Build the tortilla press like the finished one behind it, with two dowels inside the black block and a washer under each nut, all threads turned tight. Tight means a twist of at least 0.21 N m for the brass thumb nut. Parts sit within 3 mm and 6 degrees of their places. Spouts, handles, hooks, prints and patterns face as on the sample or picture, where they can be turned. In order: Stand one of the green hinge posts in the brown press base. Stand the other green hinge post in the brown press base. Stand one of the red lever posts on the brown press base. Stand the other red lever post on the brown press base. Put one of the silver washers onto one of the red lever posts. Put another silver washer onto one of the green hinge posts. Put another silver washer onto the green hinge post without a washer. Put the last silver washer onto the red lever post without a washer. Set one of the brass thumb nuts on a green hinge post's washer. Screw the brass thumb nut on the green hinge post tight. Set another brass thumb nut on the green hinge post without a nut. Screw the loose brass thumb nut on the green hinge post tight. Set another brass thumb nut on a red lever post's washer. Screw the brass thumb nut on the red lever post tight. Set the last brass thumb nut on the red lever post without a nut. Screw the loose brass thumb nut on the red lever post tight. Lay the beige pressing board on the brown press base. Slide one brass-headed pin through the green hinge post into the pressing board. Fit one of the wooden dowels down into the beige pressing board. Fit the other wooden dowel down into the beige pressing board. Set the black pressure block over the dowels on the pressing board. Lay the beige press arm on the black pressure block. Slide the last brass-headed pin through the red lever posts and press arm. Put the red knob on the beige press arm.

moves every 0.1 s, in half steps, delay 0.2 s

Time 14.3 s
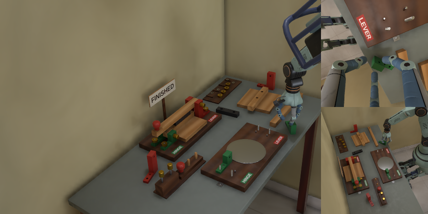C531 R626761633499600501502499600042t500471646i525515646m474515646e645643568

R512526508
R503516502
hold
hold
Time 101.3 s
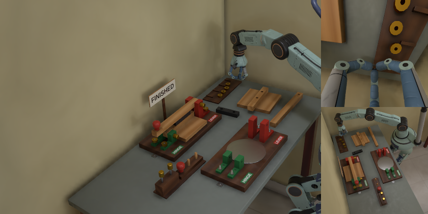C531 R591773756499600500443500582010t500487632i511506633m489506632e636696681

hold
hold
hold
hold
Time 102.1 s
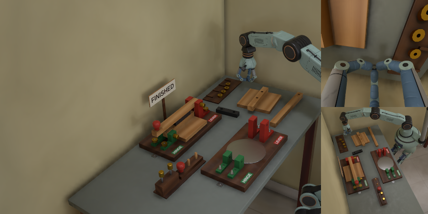C531 R597773751499600500443500582010t500487632i511506633m489506632e641696677

R501494451500490500500i496497497m503497497
R502488426500484500500
R501488408500476500500
R501486394500466500500
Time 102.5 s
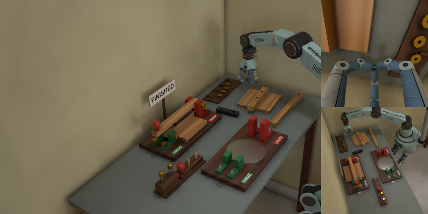C531 R597772744499600500439500579010t500487633i511506633m489506632e641684670

R503486383498458499500
R505486377498454499500
R503486376498450499500
R504486379498446499500
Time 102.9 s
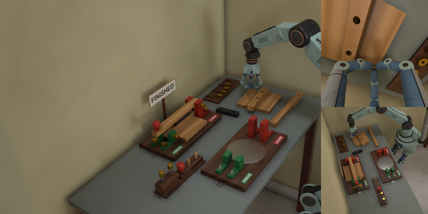C531 R598769720499600500420499559010t500487633i511506633m489506632e642665654

R502488381498442499500
R502486381498440499500
R502486381498442499500
R502486381498442499500
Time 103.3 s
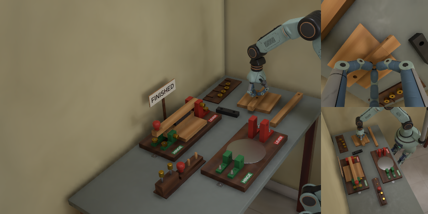C531 R599766693499600501402499521010t500487633i511506632m489506632e646652637

R501486382498444499500t500504497m503497499
R502486381498446499500
R503486383498450499500
R503486383498454499500
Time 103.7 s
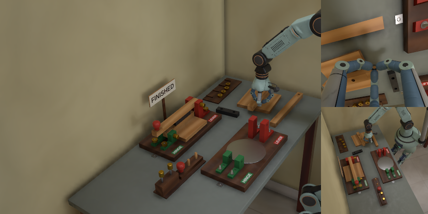C531 R600763666499600501403499477010t500487632i511506632m489506632e653644623

R502486390498460499500
R500488400497468501500
R500494415497476501500
R500512433498484499500i497497498m504498497
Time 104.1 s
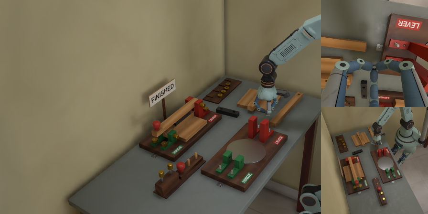C531 R601760641499600501416500446010t500487632i511506633m488506633e661640614

R501532458498492499500
R498540480497496501500
R499536494
R500522500
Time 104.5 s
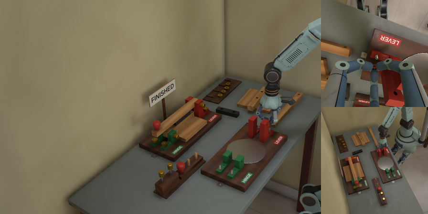C531 R601764628499600501422500437010t500487632i511506633m488506633e659640613

R500510500
hold
hold
hold
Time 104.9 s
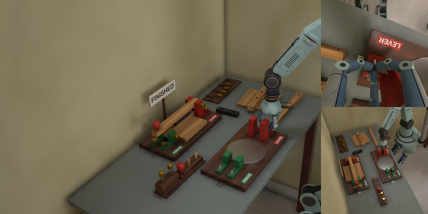C531 R601769628499600500422499437010t500487632i511506633m489506633e657641614

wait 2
R501502503
R501502503501500498500
R502504501
R500506500
R500510500t500503498m505498496
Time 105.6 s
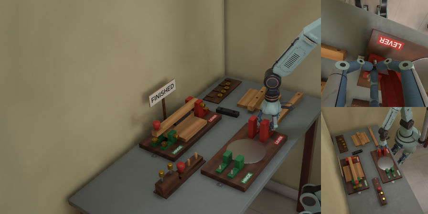C531 R601769628500600500422500437010t500487632i511506633m489506633e656641614

R500512500
R500514500
R500516500
R500522500
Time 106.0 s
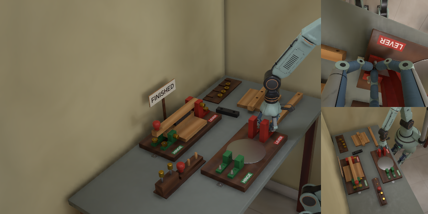C531 R601771628500600500422500437009t500487632i511505632m489506632e655642614

R500524500
Rm503499499
R501508498i496499499
Rm503501501
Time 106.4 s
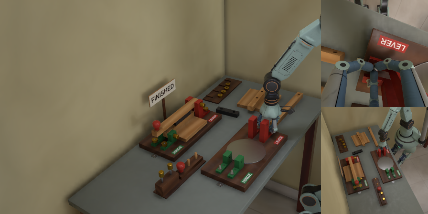C531 R601774629500600500422500437007t500488631i511504632m490504630e653643615

hold
Rt500499501i498501499m501500500
hold
hold
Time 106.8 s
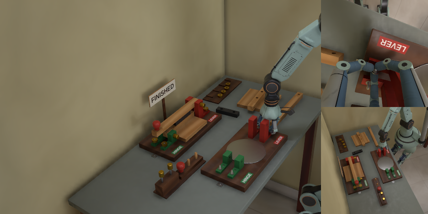C531 R601774628500600500422500437006t500490630i510504632m490505632e652643615

hold
Rm502500499
hold
Ri497500499m502499499
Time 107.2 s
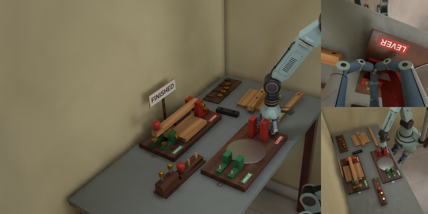C531 R601774628500600500422500437007t500489631i510504631m490505632e652643615

Rt500501499m503499498
Ri496499498m503498498
hold
hold
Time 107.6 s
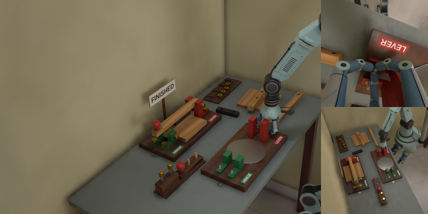C531 R601774628500600500422500437006t500489631i510505632m490505632e652643615

Rm503499498
Rt500500501i497500499m502499499
Rt500499501i498501499m501500499
hold
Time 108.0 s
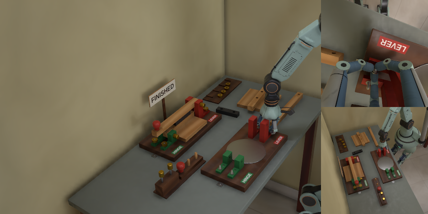C531 R601774628500600500422500437006t500489630i510504631m490505632e652643615

hold
Ri498500499
hold
Ri497499499m502499499
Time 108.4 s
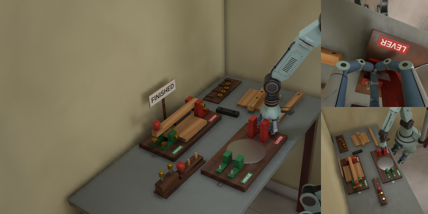C531 R601774628500600500422500437007t500489631i510505632m490505631e652643615

Rt500501499
Rt500502499i495498498m504498498
hold
Rt500501500
hold
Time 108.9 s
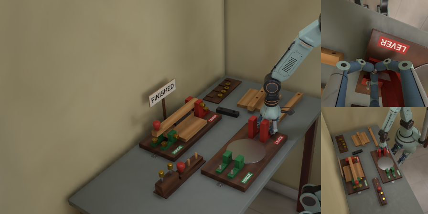C531 R601774628500600500422500437005t500490630i510505632m491505632e652643615

hold
R499498502
R499494502
R500492500
R500492500m503499498
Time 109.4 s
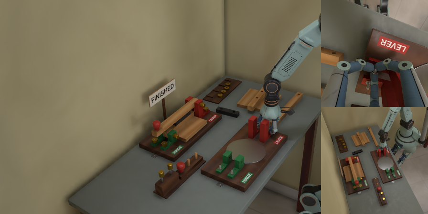C531 R601774628500600500422500437005t500490631i510504632m491505632e652643615

R500494500
R500494500
R502494501
R502494501
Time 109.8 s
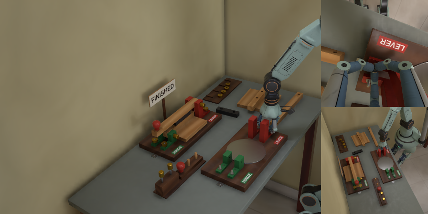C531 R601773628500600500422500437005t500490631i510505633m491505631e653642615

R500494500m502498498
R500494500
R501496503
R501494503
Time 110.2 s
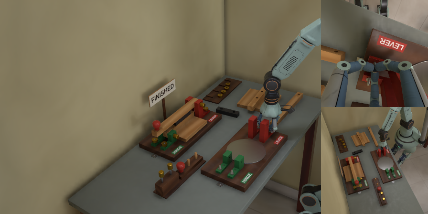C531 R601772628500600500422500437004t500490631i509505632m491505631e654642614

R502492501
R500490500
R500490500t500501500i498499499m503499499
R500492500i500501500m502499499
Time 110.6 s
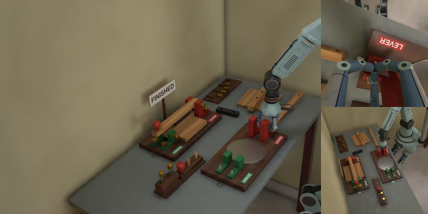C531 R601770628500600500422500437003t500490631i507504631m491505631e656641614

R500496500
R500496500
R500498500i499500500
hold
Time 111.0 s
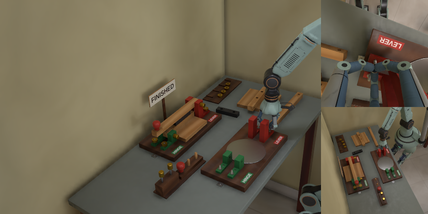C531 R601769628500600500422500437003t500490631i508504631m492505631e657641614

Ri498500500m502498499
hold
Rt500501499
Rt500502499m503498498
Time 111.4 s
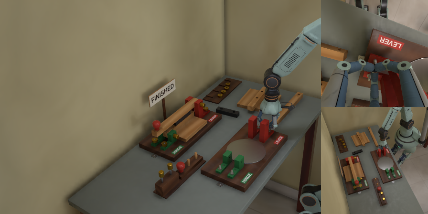C531 R601768628500600500422500437003t500490631i508504632m491505631e657641614

R500490500
R500470500
R496446502
R490424508
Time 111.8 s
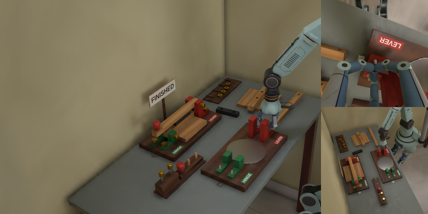C531 R601767628500600500422500437002t500491631i507504632m492504631e659640613

R472424525501502503500i498499498m504498497
R444440550502506508500
R422466571504508512500i498500499
R411496581506512516500
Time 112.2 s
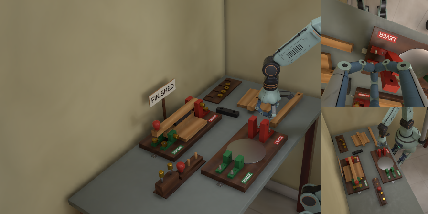C531 R597751632497600501421498438002t500491631i507504631m492505631e664638612

R411522581510514518500
R416542577512514519500m503497498
R424562568512512519500
R443580549509510515500
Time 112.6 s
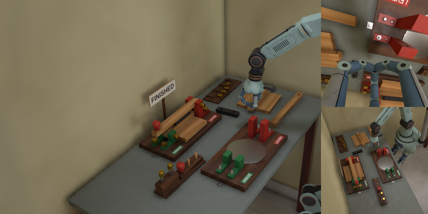C531 R577752650487599506417492445002t500491631i508504631m492505631e651644619

R463588531507506512500
R481586519
R492576509502502504500
R497564501
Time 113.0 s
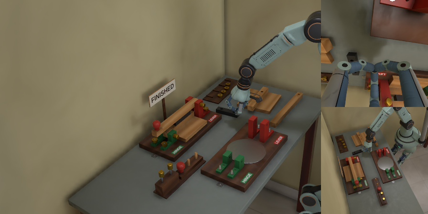C531 R566769660478597512414487450002t500491631i507504631m492504631e638653625

R499550497
R501538498i498501500
R500524500m504497497
hold
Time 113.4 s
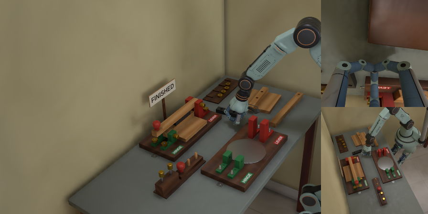C531 R565781660477596513414486451002t500491631i508504631m492504631e632658628

hold
R500500500
hold
hold
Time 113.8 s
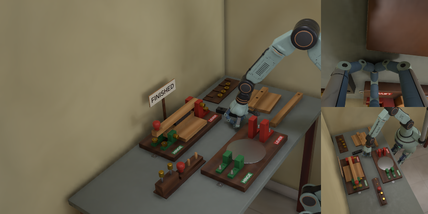C531 R565784660477596513414486451002t500491631i507504632m492504631e631659628

Rm503498498
Rt500501500i499500500m501499499
Rt500499500i501500500m499500500
Rt500497500i503502500m497501500
Rt500495500i505503500m496502500
Rt500490500i509505500m492505500
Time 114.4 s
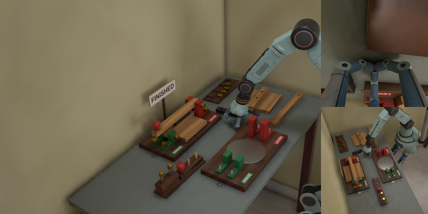C531 R565784660477596513414486451004t500490631i508504632m490505632e631659628

Rt500492501
Rm496503501
Ri502502501
Rm499501501
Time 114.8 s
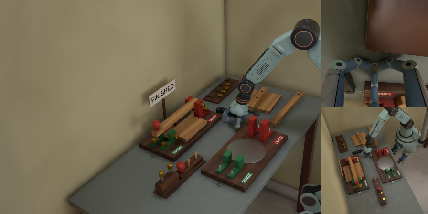C531 R565784660477596513414486450022t500480632i517509632m483509632e631659628

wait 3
R500492500499500497500
R500486500497500493500
R500484500492500486500
R502486501486500477500
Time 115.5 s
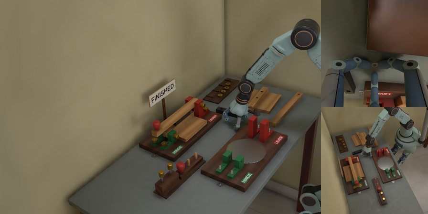C531 R565782660478597513414487451024t500480632i517510633m483510633e632658628

R503488499483500475500
R502490497483500475500
R502492497491500485500
R503496499
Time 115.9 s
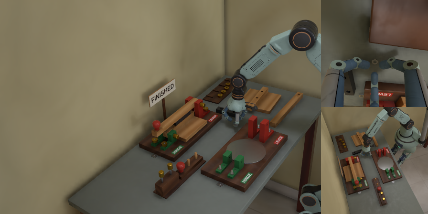C531 R566780660495600503413497451024t500480632i517510633m483510633e628662630

hold
hold
R500500500
hold
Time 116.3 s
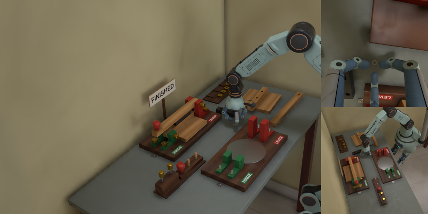C531 R566779659499600500413499451024t500480632i517510633m483510633e628662631

hold
R497510501498500499500
R496520502
R497522501
R500520500
R500518500
